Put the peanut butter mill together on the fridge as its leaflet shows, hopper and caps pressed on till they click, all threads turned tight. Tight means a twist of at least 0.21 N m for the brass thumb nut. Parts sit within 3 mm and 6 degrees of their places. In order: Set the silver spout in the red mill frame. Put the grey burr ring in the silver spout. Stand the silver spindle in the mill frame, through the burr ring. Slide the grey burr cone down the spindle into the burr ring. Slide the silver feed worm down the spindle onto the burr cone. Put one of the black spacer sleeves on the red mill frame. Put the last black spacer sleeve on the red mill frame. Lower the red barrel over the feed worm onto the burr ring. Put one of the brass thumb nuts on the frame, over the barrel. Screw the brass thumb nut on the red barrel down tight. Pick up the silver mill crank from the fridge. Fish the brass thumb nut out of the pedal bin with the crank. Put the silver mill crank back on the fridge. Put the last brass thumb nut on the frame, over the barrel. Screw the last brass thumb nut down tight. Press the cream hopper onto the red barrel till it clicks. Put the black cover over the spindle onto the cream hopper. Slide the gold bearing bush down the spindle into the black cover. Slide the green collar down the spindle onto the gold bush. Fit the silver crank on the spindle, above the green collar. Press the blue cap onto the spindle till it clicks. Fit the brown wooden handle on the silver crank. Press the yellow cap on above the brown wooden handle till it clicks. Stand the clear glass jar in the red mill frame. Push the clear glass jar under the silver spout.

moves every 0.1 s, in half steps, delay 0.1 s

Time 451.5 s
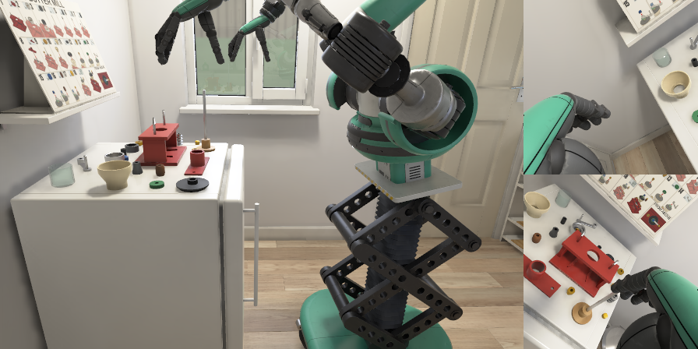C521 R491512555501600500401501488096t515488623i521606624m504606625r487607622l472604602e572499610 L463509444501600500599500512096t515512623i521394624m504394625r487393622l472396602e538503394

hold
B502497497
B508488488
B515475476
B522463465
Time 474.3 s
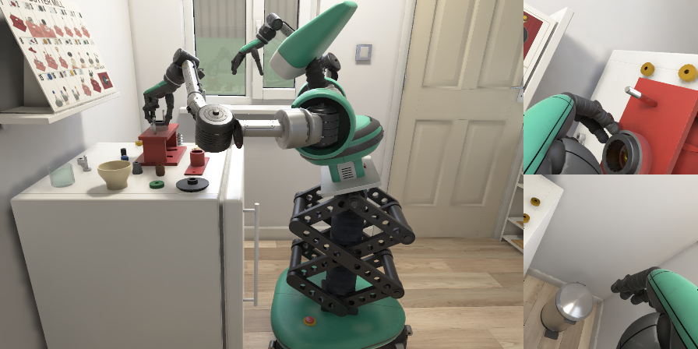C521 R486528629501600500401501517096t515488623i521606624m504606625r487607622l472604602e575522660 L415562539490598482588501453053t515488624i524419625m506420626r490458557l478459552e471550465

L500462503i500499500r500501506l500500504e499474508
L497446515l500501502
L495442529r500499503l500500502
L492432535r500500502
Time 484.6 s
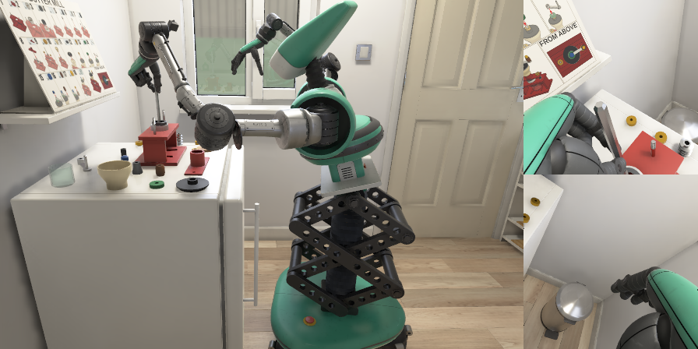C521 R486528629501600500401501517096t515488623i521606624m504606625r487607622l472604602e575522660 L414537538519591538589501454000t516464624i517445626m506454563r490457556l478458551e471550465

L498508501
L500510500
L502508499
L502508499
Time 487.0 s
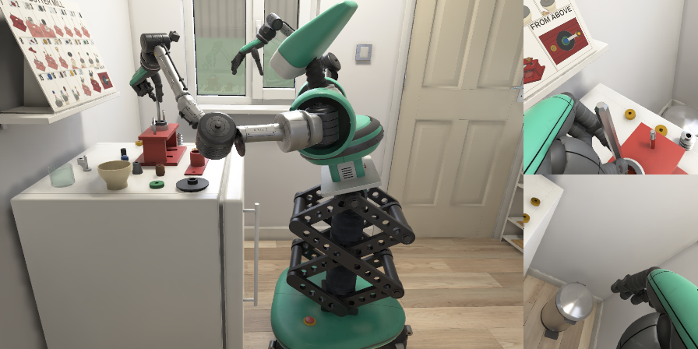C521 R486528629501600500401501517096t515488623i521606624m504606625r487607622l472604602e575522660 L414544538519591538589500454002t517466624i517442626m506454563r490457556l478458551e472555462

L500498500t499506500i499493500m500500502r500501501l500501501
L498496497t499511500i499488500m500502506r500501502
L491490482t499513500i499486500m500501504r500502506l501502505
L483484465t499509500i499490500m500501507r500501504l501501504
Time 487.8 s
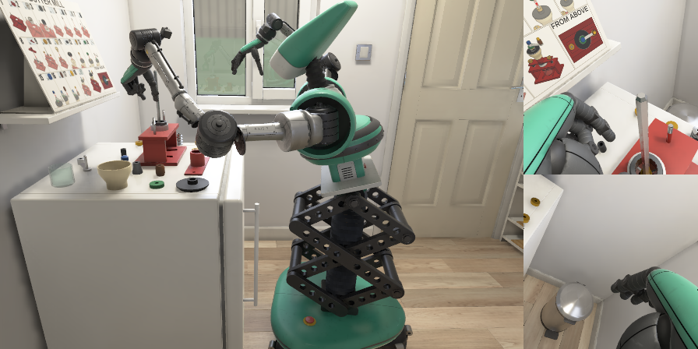C521 R486528629501600500401501517096t515488623i521606624m504606625r487607622l472604602e575522660 L410543528521591537587500450023t515480624i515427626m507456573r490459565l478461559e473554460

L490562426499526498500m500500501
L489570419500528500500
L490576413500530500500
L491578418500532500500
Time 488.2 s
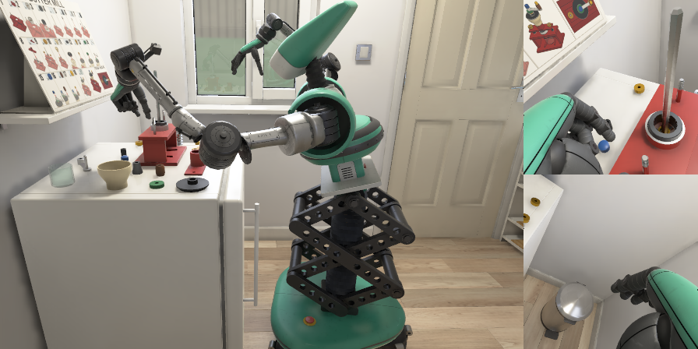C521 R486528629501600500401501517096t515488623i521606624m504606625r487607622l472604602e575522660 L408557512527591532576500435023t515480624i515427626m507456574r490460566l478461560e476561453

L492582425499532498500e512518483
L492586438499530498500
L494580454500524500500
L495564471500520500500
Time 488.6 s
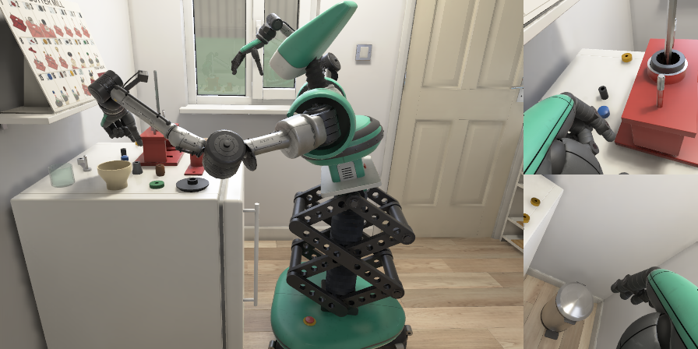C521 R486528629501600500401501517096t515488623i521606624m504606625r487607622l472604602e575522660 L407573499534590526561500421023t515480624i515427626m507456574r490460566l478461560e478565451

L498536484498512501500
hold
L502500499
hold
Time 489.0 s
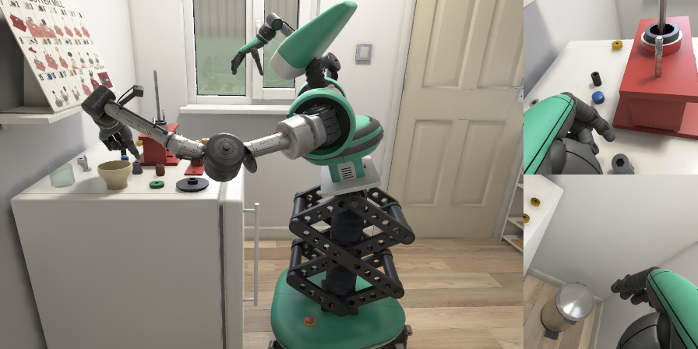C521 R486528629501600500401501517096t515488623i521606624m504606625r487607622l472604602e575522660 L407578497534591524557500418023t515480624i515427626m507456574r490460566l478461560e478566452

L500500500
L500508503500498500500t500499500i500503499
L500520503500496500500t500494499i500507498m500500499r500500499l500500499
L500532503t500499500i500502500m500500501r500500501l501500500
L498536501t500495499i500505499m500500499r500500499l501500499
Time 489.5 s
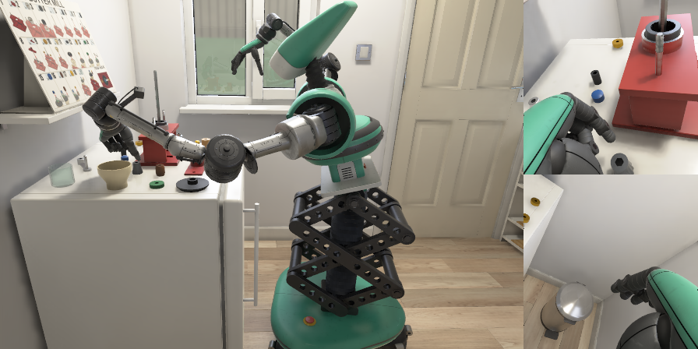C521 R486528629501600500401501517096t515488623i521606624m504606625r487607622l472604602e575522660 L407581497534591524558500419018t515477624i515431624m507456573r490460565l478461559e479568451

L501530502t500501501i500498501m500500501r500500501l500500501
Lt500497500i500502500l500499500
Lt500502501i500497501l500500501
L500498500t500501500
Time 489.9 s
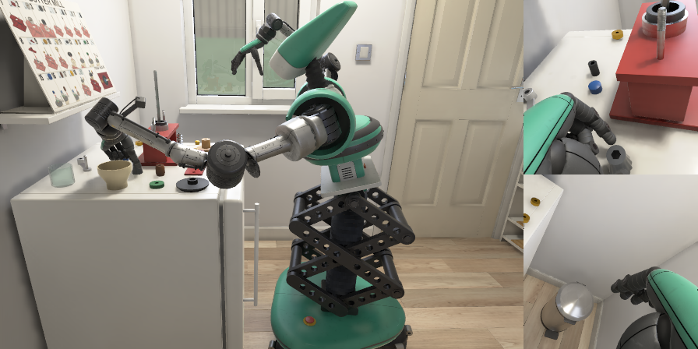C521 R486528629501600500401501517096t515488623i521606624m504606625r487607622l472604602e575522660 L407586498534591524558500419017t515476624i515431625m507456574r490460566l479461559e479570450

hold
Lt500497500i499503500
Lt500495500i499505500
Li500505500
Lt500496500i500506500
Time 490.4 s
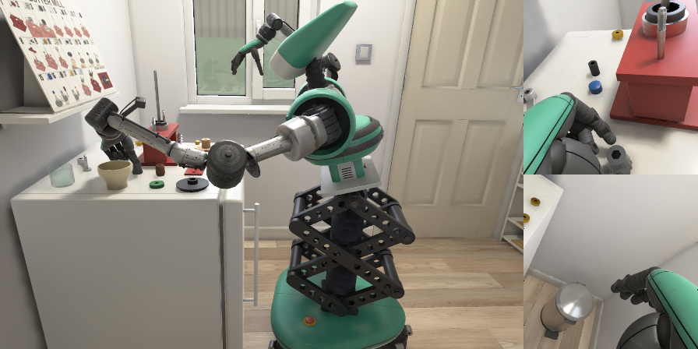C521 R486528629501600500401501517096t515488623i521606624m504606625r487607622l472604602e575522660 L407586498534591524558500419014t515474624i515433626m507456574r490460566l479461560e479570450

Lt500496500i501506500
Lt500496500i500506500
Lt500499500i500502500
Lt501495499i501506498m500500499r500500499l500500499
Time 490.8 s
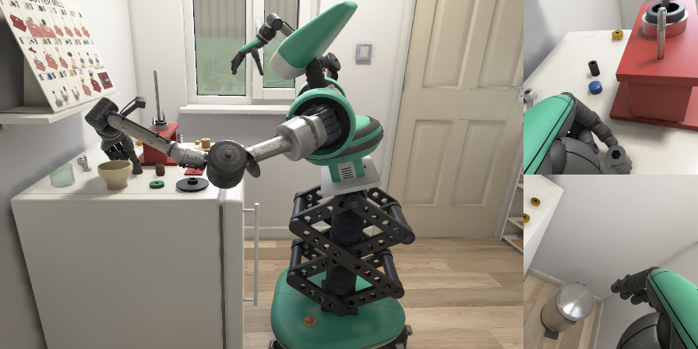C521 R486528629501600500401501517096t515488623i521606624m504606625r487607622l472604602e575522660 L407586498534591524558500419010t515471625i515437626m507456574r490460566l479461560e479570450

Lt501490497i502511496m500500497r500500497l500500497
Lt501487496i502513495l501500497
L500496500m500500497r500500497
L500476500500496500500t501486496i502513496m500500497r500500497l501499497
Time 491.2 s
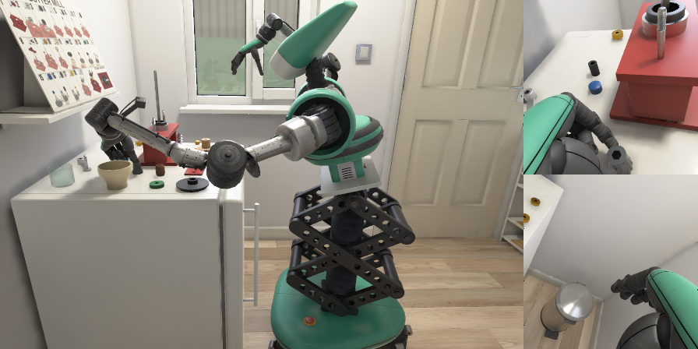C521 R486528629501600500401501517096t515488623i521606624m504606625r487607622l472604602e575522660 L407585498534591524558500419008t515470624i515439625m507456571r490460563l479461557e479570451

L500452500500492500500m500500497r500500497
L504424502500484500500m500500497r500500497
L504406505500478500500m500500497r500500497l500500498
L504394512500472500500e498460491
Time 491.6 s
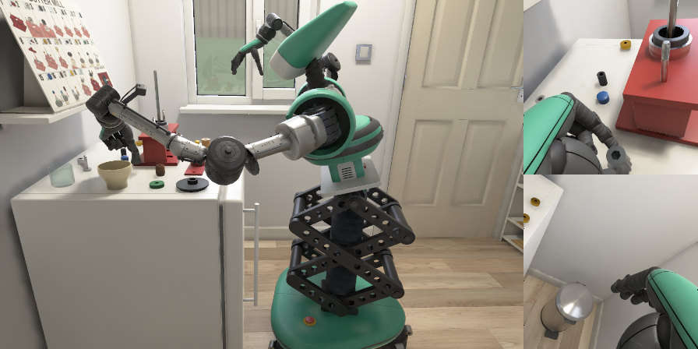C521 R486528629501600500401501517096t515488623i521606624m504606625r487607622l472604602e575522660 L407573498532591527566500425008t514470624i515439625m507456568r491460560l479460554e479565450

L503392520500470500500m500500497r500499497l500500498e493456498
L502392532500470500500e491456507
L500396541500470500500t503487496m500500497l500499498e484452518
L496398549500470500500
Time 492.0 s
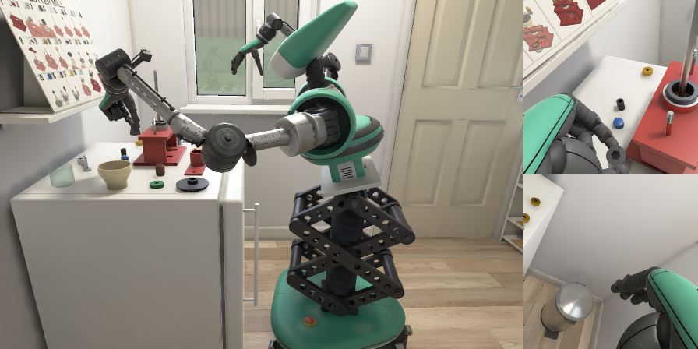C521 R486528629501600500401501517096t515488623i521606624m504606625r487607622l472604602e575522660 L406551504526591533580500440008t514470624i515439625m507456565r491459557l479460552e477556451

L495402555500470500500m500499498r499499499
L496404559500470500500
L496406562500470500500t502487497r499498499l500499499
L498408565500470500500
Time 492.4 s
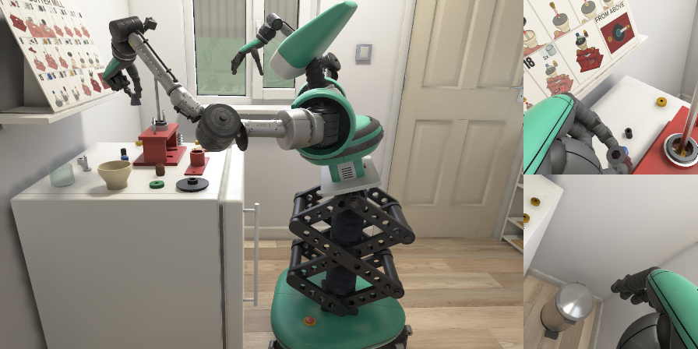C521 R486528629501600500401501517096t515488623i521606624m504606625r487607622l472604602e575522660 L405532516519591538591499458008t515470624i515439625m507455563r490458556l478459551e473545459

L503412569500470500500
L513416571501470502500
L519424569501470502500
L523438561500474500500
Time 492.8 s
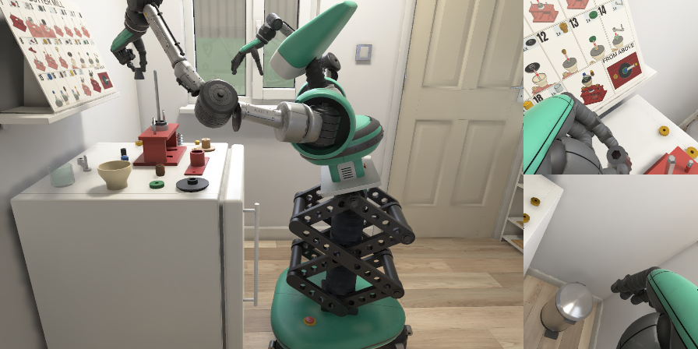C521 R486528629501600500401501517096t515488623i521606624m504606625r487607622l472604602e575522660 L406515530510591541597499477008t515470624i515439625m507455563r490457556l478458551e472533470

L524456550500480500500
L516476530
hold
hold
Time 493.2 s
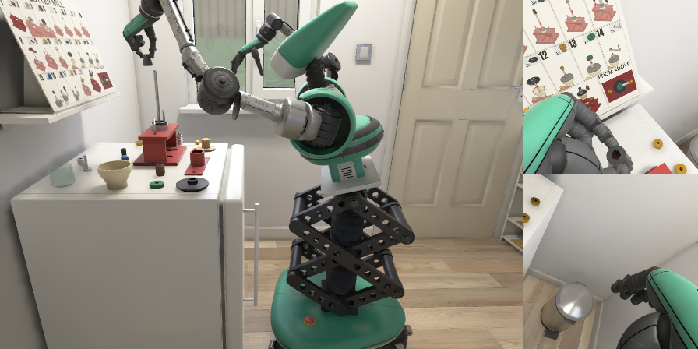C521 R486528629501600500401501517096t515488623i521606624m504606625r487607622l472604602e575522660 L410510537507591542599499486008t515470624i515439625m507455563r490457556l478458551e472529475

L500500497500500500500
hold
L508500501500498500500
L517504505498496501500
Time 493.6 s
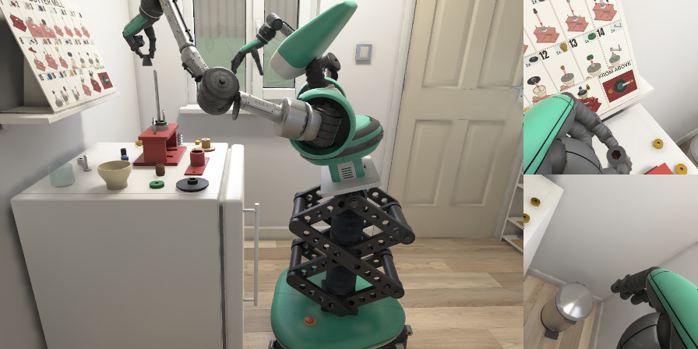C521 R486528629501600500401501517096t515488623i521606624m504606625r487607622l472604602e575522660 L410510537507591542599499487008t515470624i515439625m507455563r490457556l478458551e472529474

L525508506497494500500
L528508506497494500500e502504483
L522508505
L511506501
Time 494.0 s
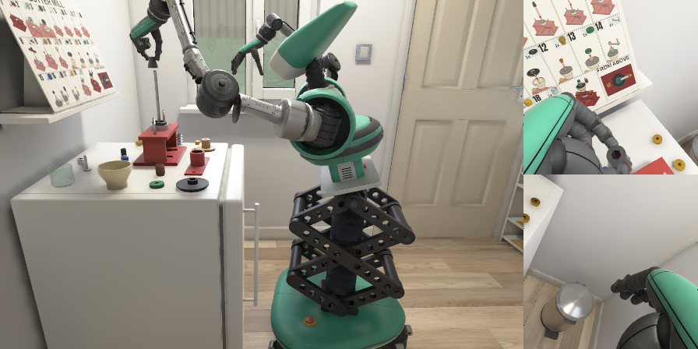C521 R486529629501600500401501517096t515488623i521606624m504606625r487607622l472604602e575522660 L414512538505591541600499491008t515470624i515439625m507455563r490457556l478458551e472531471

L503506500
L500506500
L498508501
L500508500
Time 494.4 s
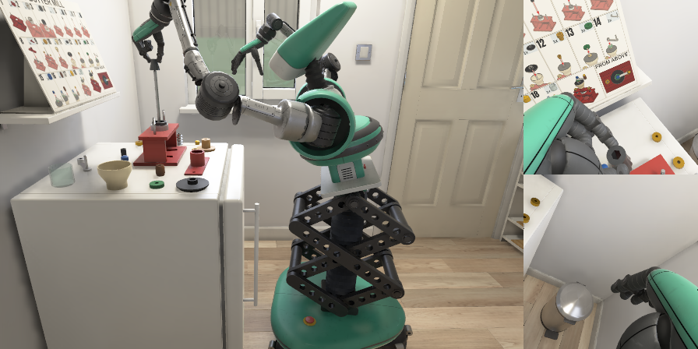C521 R486528629501600500401501517096t515488623i521606624m504606625r487607622l472604602e575522660 L415513538505591541600499490008t515470624i515439625m507455563r490457556l478458551e472532471

L500510500
L502510499
L502508499
L502504499
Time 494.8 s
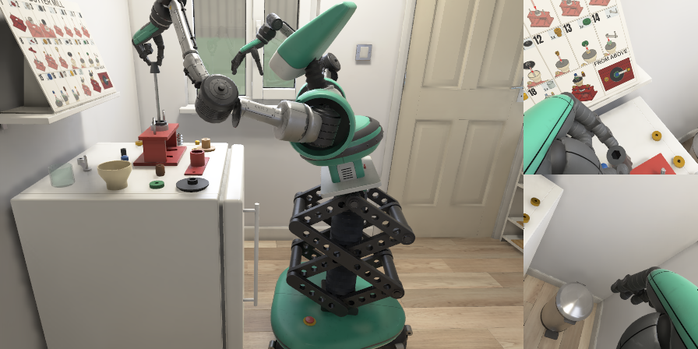C521 R486528629501600500401501517096t515488623i521606624m504606625r487607622l472604602e575522660 L415516538505591541600499490008t515470624i515439625m507455563r490457556l478458551e472534470

hold
hold
hold
L500520500500498500500
L500546500
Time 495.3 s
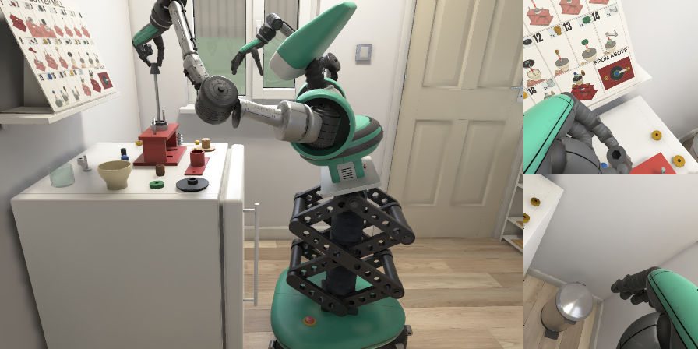C521 R486528629501600500401501517096t515488623i521606624m504606625r487607622l472604602e575522660 L415517538505591541600499491008t515470624i515439625m507455563r490457556l478458551e472534469

L500570500500496500500
L502580499
L502586499500496500500
L502586499500496500500
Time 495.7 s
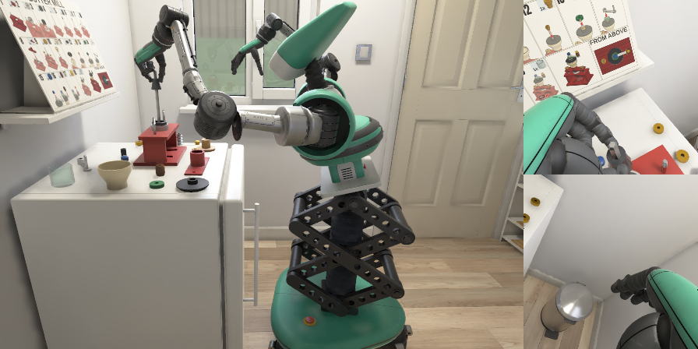C521 R486528629501600500401501517096t515488623i521606624m504606625r487607622l472604602e575522660 L415533538504591541600499493008t515470624i515439625m507455563r490457556l478458551e471546463

L502586499
L503584500500496500500e514546466
L502574499
L502558499
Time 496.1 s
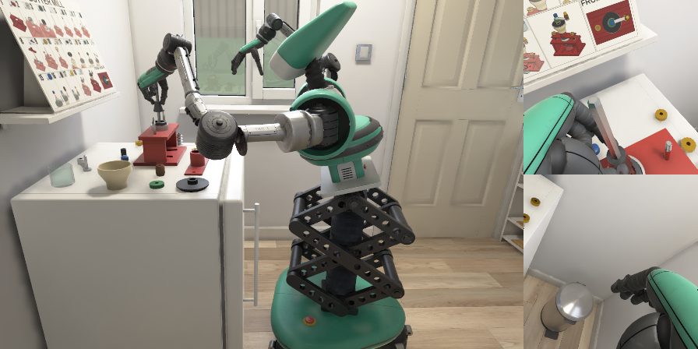C521 R486528629501600500401501517096t515488623i521606624m504606625r487607622l472604602e575522660 L415549538502591541600500496008t515470624i515439625m507455563r490457556l478458551e474555457

L502536499
hold
L500498500500498500500
hold
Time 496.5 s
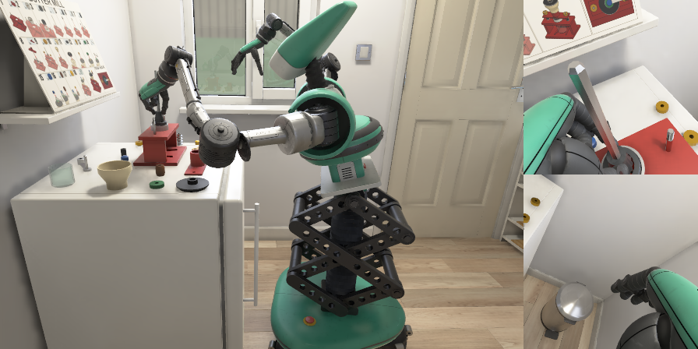C521 R486528629501600500401501517096t515488623i521606624m504606625r487607622l472604602e575522660 L415554538502591541600499496008t515470624i515439625m507455563r490457556l478458551e474557456

Lt503487496i502512496
hold
hold
hold
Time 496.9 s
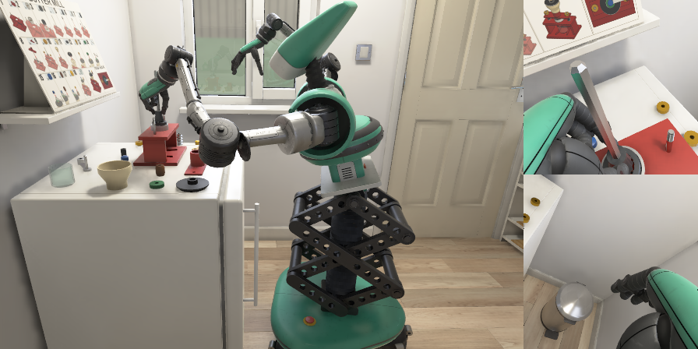C521 R486528629501600500401501517096t515488623i521606624m504606625r487607622l472604602e575522660 L415554538502591541600499497008t516470624i516438625m507455563r490457556l478458551e474557456

hold
hold
L502508499501502502500
L503518500
L500526500502502503500
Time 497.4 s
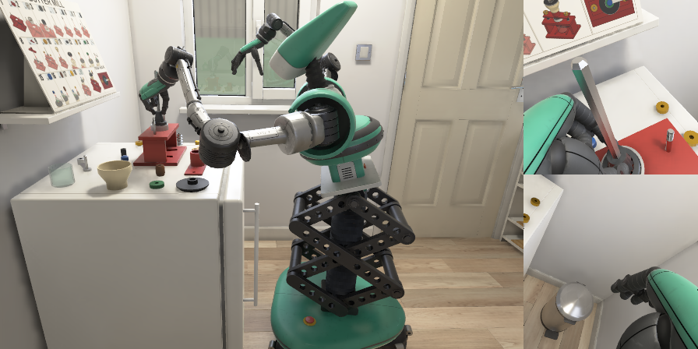C521 R486528629501600500401501517096t515488623i521606624m504606625r487607622l472604602e575522660 L415556538501591541600500496008t516470624i516438625m507455563r490457556l478458551e475559455

L501526502
L500516500
hold
hold
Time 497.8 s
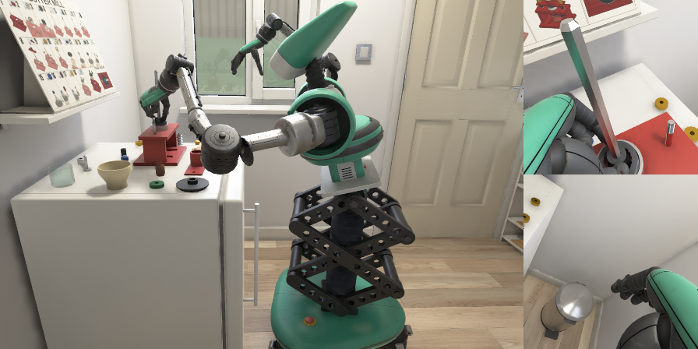C521 R486528629501600500401501517096t515488623i521606624m504606625r487607622l472604602e575522660 L415559538501591542600501496008t516470624i516438625m507455563r490457556l478458551e476561454

hold
Lt501489497i501511497
Lt501495499i501505499
Lt500501500i500499500
hold
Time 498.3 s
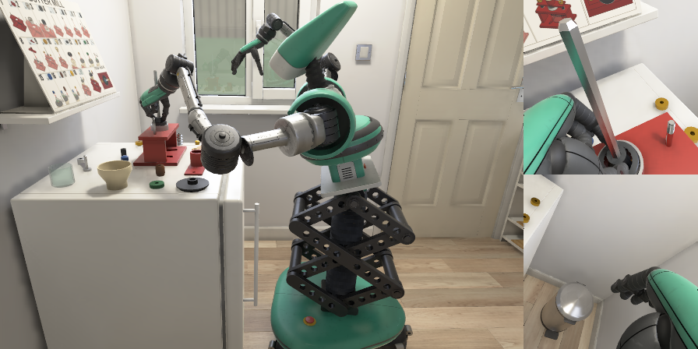C521 R486528629501600500401501517096t515488623i521606624m504606625r487607622l472604602e575522660 L415559538501591542600501496009t516470624i515437626m507455563r490457556l478458551e476561454

Lt500502500i500499500
Lt500502500i500498500
Lt500504500i500495500m500500501
L500498500t500505500i500494500m500499503r500503503l500501501
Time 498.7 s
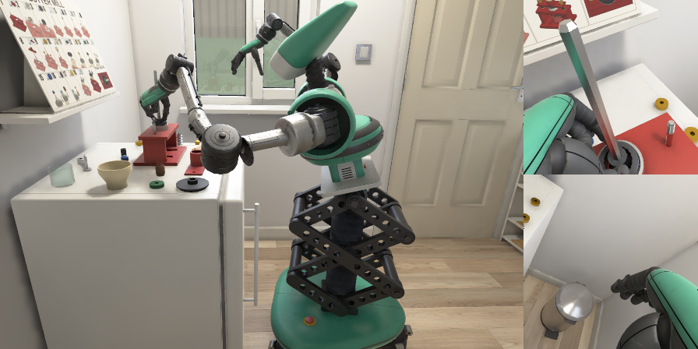C521 R486528629501600500401501517096t515488623i521606624m504606625r487607622l472604602e575522660 L415559538501591542600501496013t516473624i515435626m507455563r490457556l478458551e476561454

L502484499m500502507r500502506l501502505
L502468496m499502508r500501505l500502504
L502462480m499502507r500500503l501501506
L504468463m500500502r500500502
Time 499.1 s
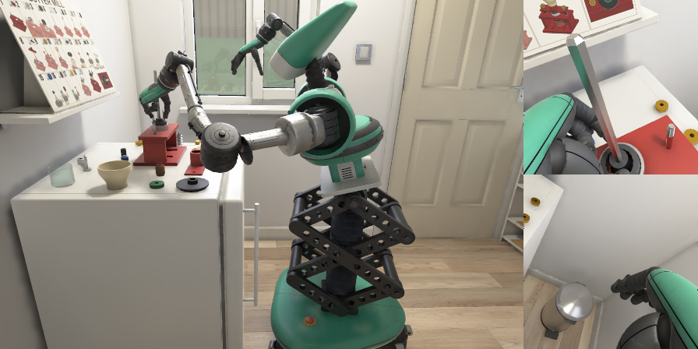C521 R486528629501600500401501517096t515488623i521606624m504606625r487607622l472604602e575522660 L415554537501591542600501496018t516477624i515430626m506457571r490459561l478461555e475559454

L511468443t499500500m500500502r500500502l501500504
L521468430m500500502r500500502l500500502
L535474441m500500502r500500502
L548484464r500500502l500500501e526494459
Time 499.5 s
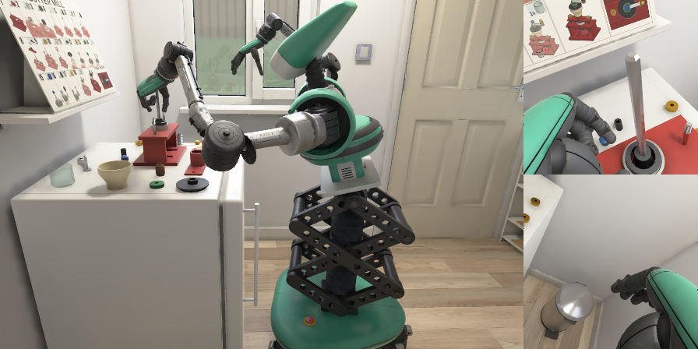C521 R486528629501600500401501517096t515488623i521606624m504606625r487607622l472604602e575522660 L419548525500591542600502496018t515477624i515430626m506457573r490460564l478461559e480558446

L563500499r500500502
L571514522
L576532542
L571542548
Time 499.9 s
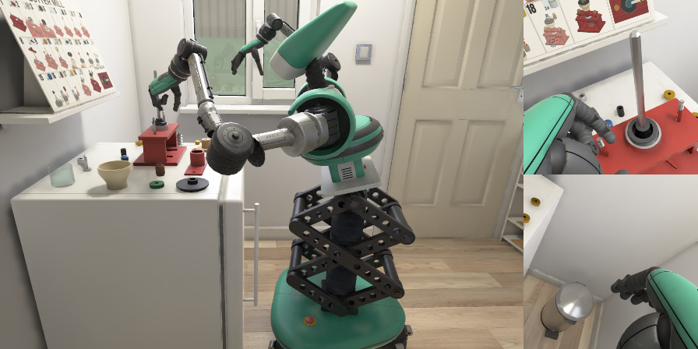C521 R486528629501600500401501517096t515488623i521606624m504606625r487607622l472604602e575522660 L431550527500591542600502496018t515477624i515430626m507457574r490460566l478461560e482558442

L559546542
L544542529
L524526514
L509510505
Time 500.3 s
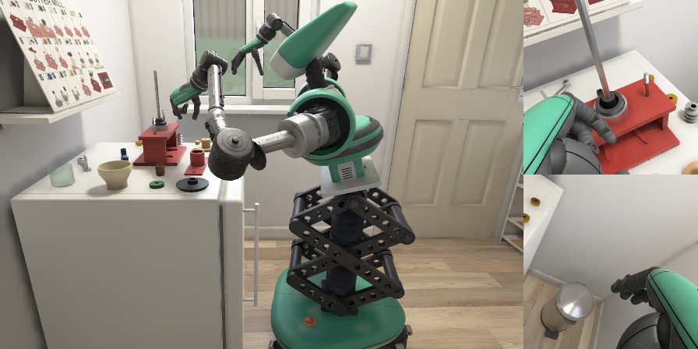C521 R486528629501600500401501517096t515488623i521606624m504606625r487607622l472604602e575522660 L442558534500591542600501496018t515477624i515430626m507457574r490460566l478461560e483561442

hold
hold
hold
B499503504
B497514514
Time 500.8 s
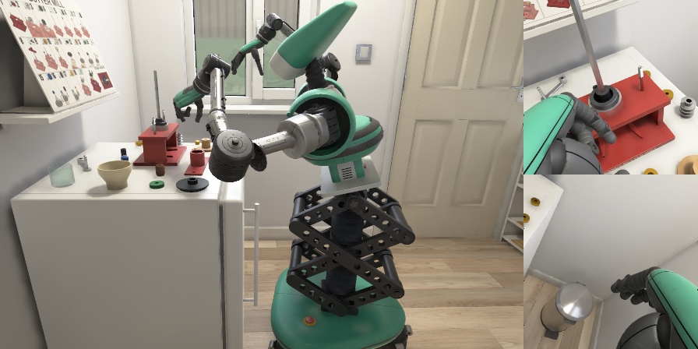C521 R486529628501600500401501516096t515488623i521606624m504606625r487607622l472604602e575522660 L442559533500591542600501496018t515477624i515430626m507457574r490460566l478461560e483562442

B494528528
B492539540
B490544547
B490543545
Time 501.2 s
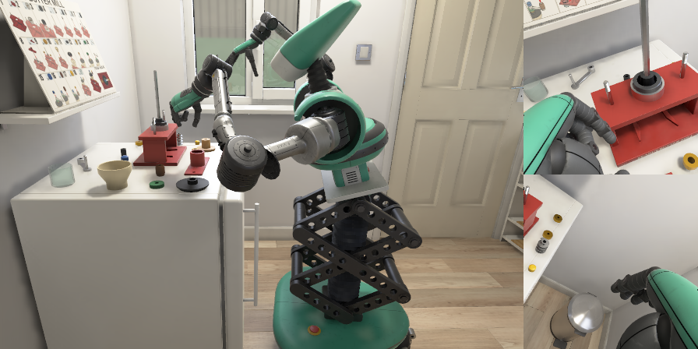C521 R478528605501600500400501507096t515488623i521606624m504606625r487607622l472604602e563522645 L443559506497591542600501506018t515477624i515430626m507457574r490460566l478461560e494561419

L502498503 B492535537
B495522523
B498512513
B501515516
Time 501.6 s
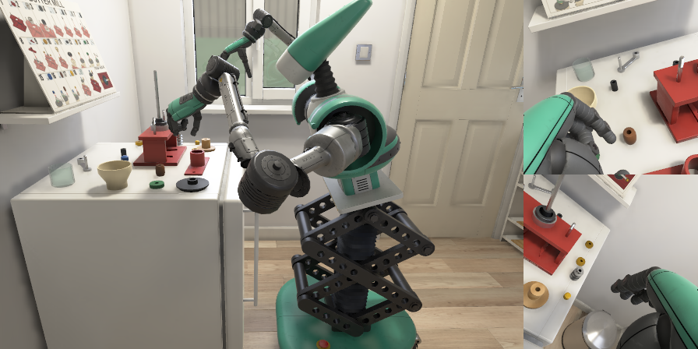C521 R474528587501600501400501500096t515488623i521606624m504606625r487607622l472604602e556522634 L447559486493591542599501513018t515477624i515430626m507457574r490460566l478461560e503562403

B503529530
B504544544
B505554554
B505559559
